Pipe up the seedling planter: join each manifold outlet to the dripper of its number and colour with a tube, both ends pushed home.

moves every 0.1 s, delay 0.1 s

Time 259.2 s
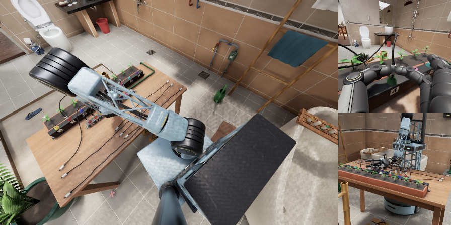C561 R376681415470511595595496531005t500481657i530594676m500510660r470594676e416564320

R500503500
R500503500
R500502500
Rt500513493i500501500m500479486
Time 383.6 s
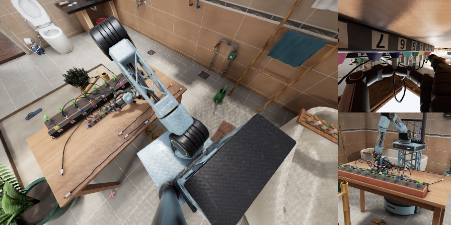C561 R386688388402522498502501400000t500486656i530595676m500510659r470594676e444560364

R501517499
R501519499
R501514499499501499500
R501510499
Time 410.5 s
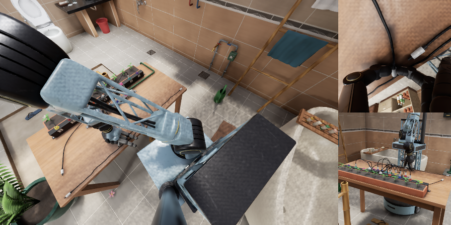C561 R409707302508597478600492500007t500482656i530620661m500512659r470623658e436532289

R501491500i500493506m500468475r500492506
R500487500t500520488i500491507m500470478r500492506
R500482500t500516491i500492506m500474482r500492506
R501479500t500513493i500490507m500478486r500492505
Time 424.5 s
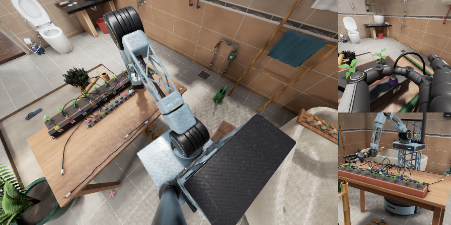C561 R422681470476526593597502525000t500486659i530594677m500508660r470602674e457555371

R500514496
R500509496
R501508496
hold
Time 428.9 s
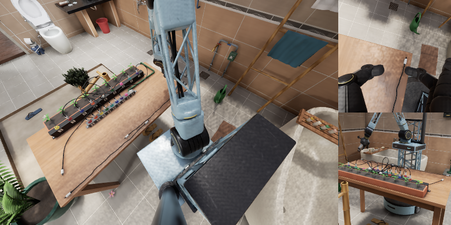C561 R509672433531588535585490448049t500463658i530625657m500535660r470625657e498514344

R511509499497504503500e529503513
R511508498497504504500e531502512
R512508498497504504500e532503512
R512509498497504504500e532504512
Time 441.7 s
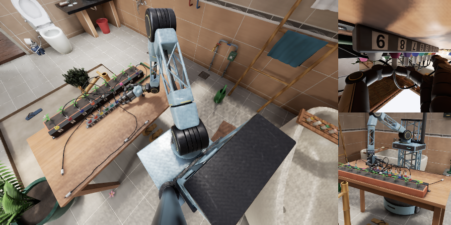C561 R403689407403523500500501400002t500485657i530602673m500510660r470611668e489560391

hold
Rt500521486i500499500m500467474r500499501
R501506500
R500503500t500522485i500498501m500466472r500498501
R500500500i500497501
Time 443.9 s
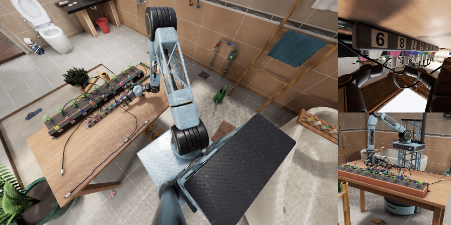C561 R403688407403523500500500400051t500461658i530623658m500535660r470624657e490559390

R501496499
R505494499
R516488500
R527481500
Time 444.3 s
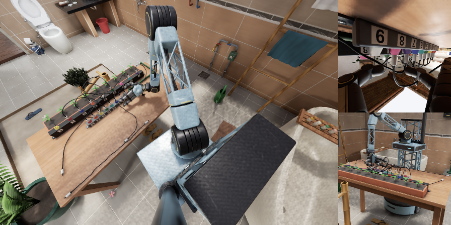C561 R404686406403523500500500400048t500463658i530623658m500535660r470624657e491557390

R538471500
R543462499500499500500
R534455493
R521452485501497498500
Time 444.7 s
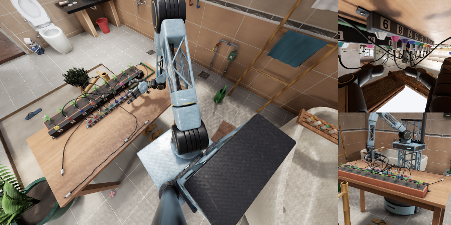C561 R418675406403523500500500400048t500463658i530623658m500535660r470624657e500546384

R508461467503493493500
R502473451506489489500
R498484440507486486500
R497491437508484483500
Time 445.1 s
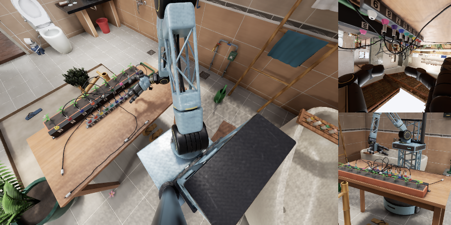C561 R424659394405532493508504400048t500463658i530623658m500535660r470624657e502527366

R497495436508483482500
R496497436509482481500
R496501437509482480500
R497504437509482479500
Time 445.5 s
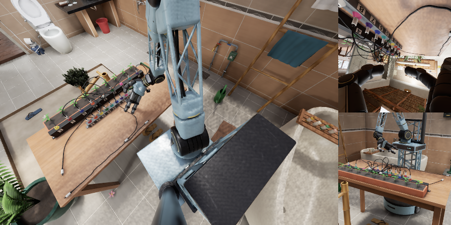C561 R423657367419555478532511406048t500463658i530623658m500535660r470624657e499513342

R496510439509482479500
R496515442510482480500
R496520448509483482500
R497524454507485483500e484500488
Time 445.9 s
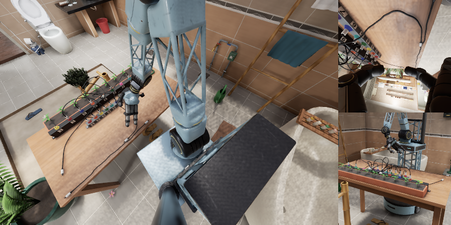C561 R422661342445578470558510419048t500463658i530623658m500535660r470624657e497505322

R497526460507487485500e479504495
R497526466506488487500
R497526469505490489500
R497528473505491489500
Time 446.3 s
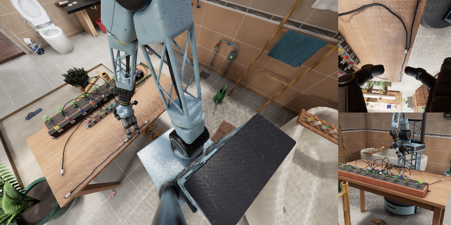C561 R422672325469590470574503433048t500463658i530623658m500535660r470624657e489507319

R498531474505491489500
R498534475505491490500e457517500
R498535476505491491500e457520502
R499531480503494493500e461519498
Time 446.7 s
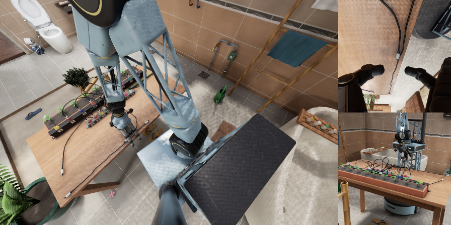C561 R421685314487596474582496443048t500463658i530623658m500535660r470624657e473512318

R500525483502496495500e468515492
R500514490e481509493
hold
hold
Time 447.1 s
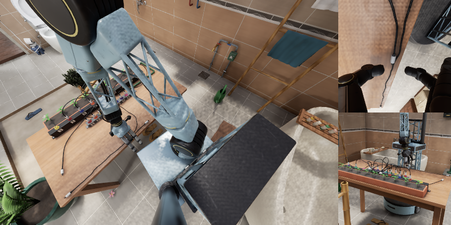C561 R421696307496597476585491449048t500463658i530623658m500535660r470624657e460518317

hold
R501506502500504500500t500501500m500498500
R502513503500508500500t500505500m500495500
R502517503500510500500t500508500m500492500
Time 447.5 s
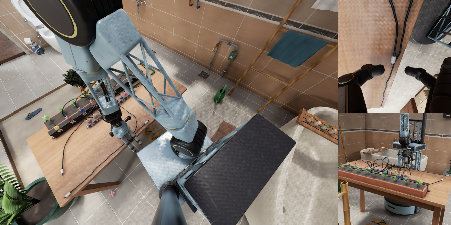C561 R421696307495597477584491447048t500463658i530623658m500534660r470624657e459519318

R501516503500509501500t500511500m500490500
R501515502500506501500t500506500m500495500
R500513502t500504500m500495500
R495508504t500502500
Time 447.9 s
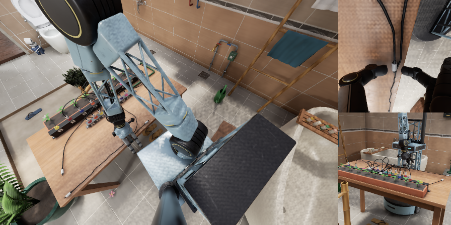C561 R422703308492597477577492437030t500472658i530623658m500525660r470624657e455524326

R491503507t500502500
R488500509t500499499i500501499m500498499r500500501
R489499509t500504497i500499501m500490496r500498502
R493500506t500503498i500496503m500493497r500494505
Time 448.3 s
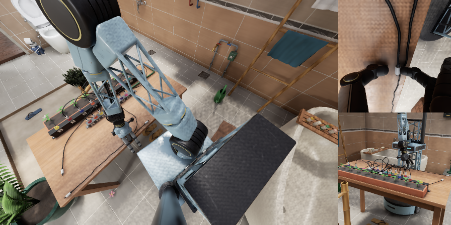C561 R418706311492597477577491437026t500474658i530623658m500523660r470625656e453526327

R497500503t500502499i500496503m500496499r500493506
R501501499t500500502i500503497m500506503r500505496
R503502497r500506495
R503504498
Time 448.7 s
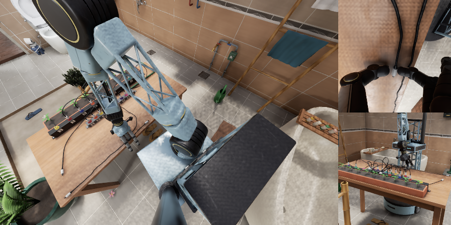C561 R417706312492597477577492437018t500476657i530620661m500517658r470616664e452527327

R501505500r500505496
hold
R501504500
hold
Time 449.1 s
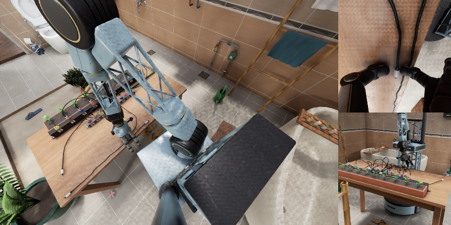C561 R417707312492597478577492437023t500476657i530624657m500522660r470623659e452527328

hold
R499503496t500502502m500496500
R497503494t500504502m500495500
R496503494m500495500
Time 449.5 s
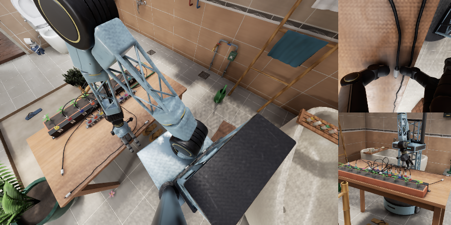C561 R416707311491597478577493437021t500477656i530624657m500521660r470625657e451527327

Rt500502502m500495500
Rt500501502m500495500
Rt500501502m500495500
Rt500502502m500495500
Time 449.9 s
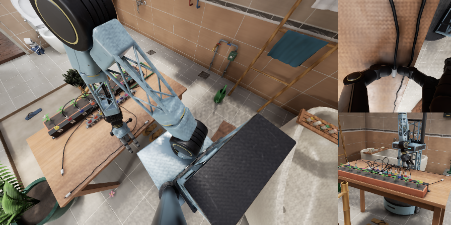C561 R416707310492597478577492437011t500481656i530624657m500515660r470625657e451527326

Rt500498501m500499499
R501500499t500506497i500497503m500486492r500497502
R501497499t500515491i500493506m500473481r500494505
R501492500t500522485m500466472r500493506
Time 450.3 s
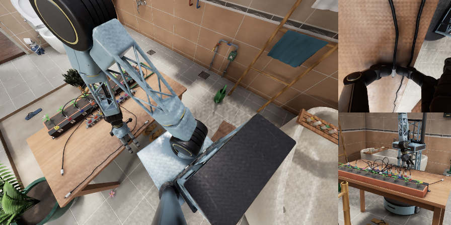C561 R416706310492597478577492437007t500482657i530624658m500512659r470623659e451527326

R501487500t500521486i500492506m500470476r500492506
R500482500t500520488i500492506m500471480r500492506
R500479500t500516491i500492506m500476485r500492506
R500480500t500513493i500492505m500480488r500492505
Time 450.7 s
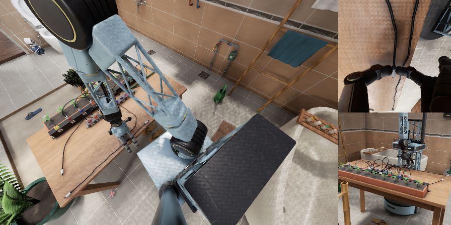C561 R416700310492597477577492437006t500483657i530614666m500512659r470614666e454523322

R500485500t500511494i500492505m500483490r500492505
R500492500i500492505r500492505
R500497500i500492505r500492505
Ri500492504r500492505
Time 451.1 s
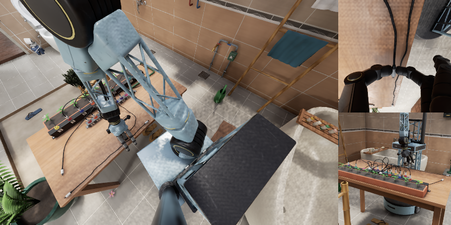C561 R416695310492597477577492437006t500483657i530604672m500512660r470605672e459519316

hold
hold
Ri500497501r500500499
R500498500
R500494500
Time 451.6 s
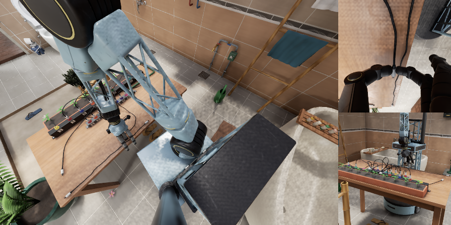C561 R416695310492597477577492437006t500483657i530597675m500512660r470598676e459519316

R499486505501501501500t500511493i500499501r500497501
R498476513503502504500
R497466522507501508500e540477490
R496459527512497512500e550474484
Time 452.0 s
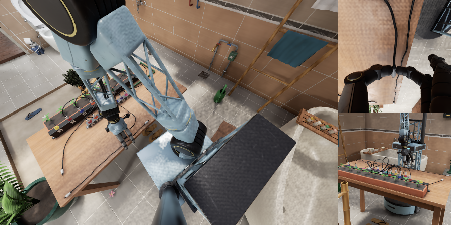C561 R416690312489597479576495436006t500483657i530595676m500512660r470596675e464515313

R496455530516495514500
R494452532519494514500t500512492m500481489
R494452535520493514500t500516490m500476485
R493454539521493514500t500518488m500473482
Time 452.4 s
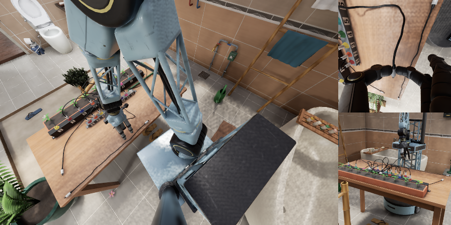C561 R413671325472596498578522442006t500483657i530595677m500512660r470595676e486504304

R492458544522495512500t500521485m500468476
R491464547522496510500t500523483m500466473
R489469550523496508500e511497493
R489475555524496505500t500524482m500464472e499500501
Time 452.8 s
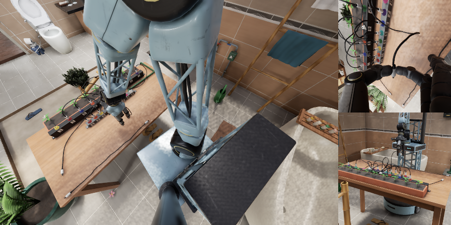C561 R409654342455587522577550460005t500483657i530595677m500512660r470595676e501500296

R489483560525497502500e485503506
R486488562526497499500
R486493563526497497500
R486498564526497494500
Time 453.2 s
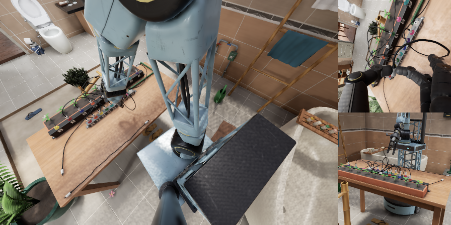C561 R405644367450573546576562484005t500483658i530595677m500512660r470595676e497501298

R485502564527497493500
R485504564527497491500
R486506564527497489500e439526518
R486509563526498488500e441531524
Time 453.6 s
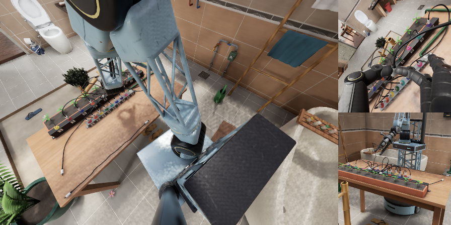C561 R399644394454557568583555510005t500483658i530595677m500512661r470595676e478507306

R486515559525497487500e448534538
R488523554523497486500e457538550
R490532547521497485500e463542556
R491541539518496485500e467546557
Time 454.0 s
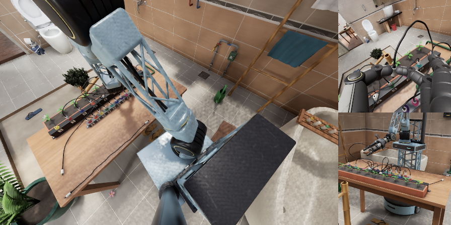C561 R394649419459539583590531530005t500483658i530595677m500512661r470595676e458520320

R493552530513496486500e465549547
R496559521507497487500e463550534
R497553510503498490500
R499539504501498494500t500525483m500462469
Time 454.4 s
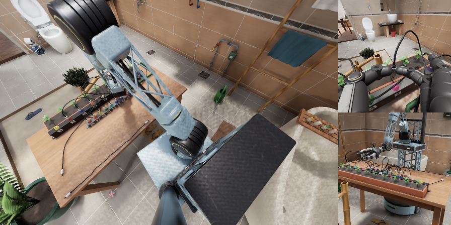C561 R391667432462531587592506538005t500483658i530595677m500512661r470595676e444538338

R501521501
R501508500t500523485i500499500m500465473r500497501
Rt500520487i500496502m500469477r500492503
Rt500517490i500494502m500473482r500491503
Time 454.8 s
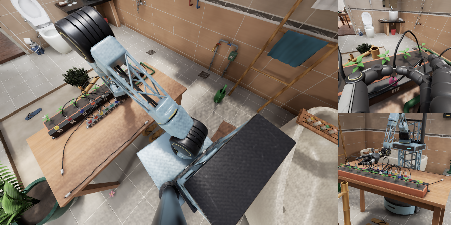C561 R391678433462532587592500540005t500484658i530595677m500512661r470595676e439546342

Rt500514492m500478486r500495502
Rt500513492i500499500r500501500
Ri500502499r500505499
R499503501501500500500i500504498r500505498
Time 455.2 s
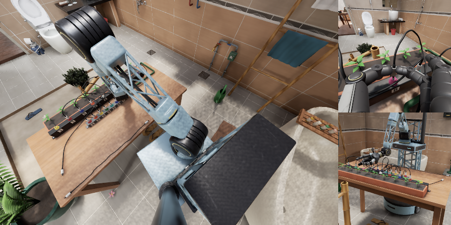C561 R391678433462532587592500540005t500483659i530589678m500511661r470589678e439546342

R499507503502500499500
R499508503
R500506501
R501504500i500502499r500502499
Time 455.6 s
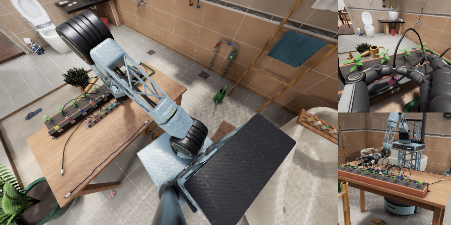C561 R390680434463531587592499540005t500483659i530593677m500511661r470593677e437549342

R501504500t500515491m500476484
R500505500t500518489m500472481
R500505500t500520487m500469477
Rt500522485m500466473
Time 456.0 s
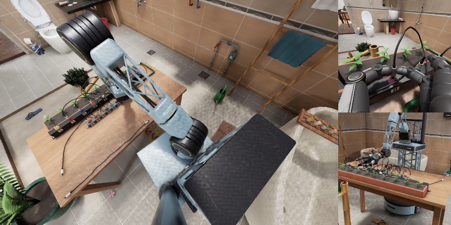C561 R390681434463532587592499540005t500484659i530594676m500512661r470594676e436549343

Rt500524483m500463470
Rt500526481m500461467
hold
hold
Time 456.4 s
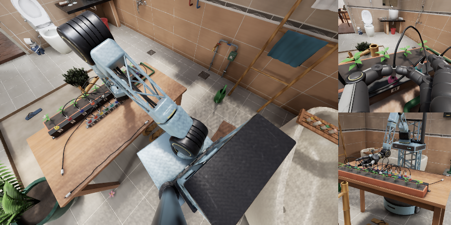C561 R390682435463533587592499540005t500484659i530594676m500512662r470594676e436549343

R500504499
R501506498
R501507498
R501507497
R502507496
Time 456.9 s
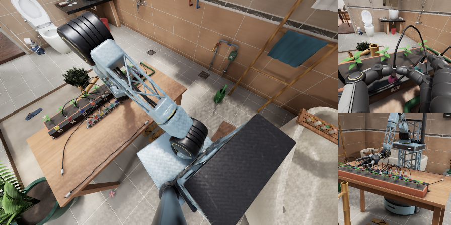C561 R390682434463533587592499540005t500484659i530594676m500512662r470594676e436550343

R502508496
R501508497
R501507498
hold
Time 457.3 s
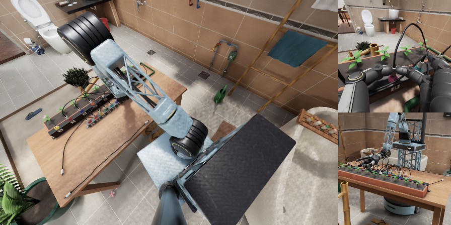C561 R390683434462533587592499540004t500484659i530594676m500511662r470594676e436550343

hold
R501506498
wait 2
R501507497
hold
R502507496
R502508495
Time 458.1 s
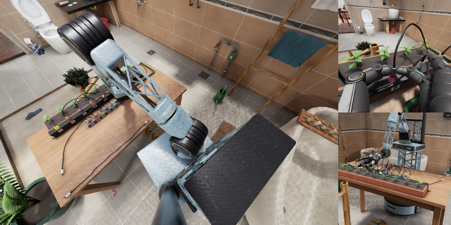C561 R390683434462533587592499540004t500484659i530594676m500511662r470594676e436550343

R502508494
hold
R502508496
hold
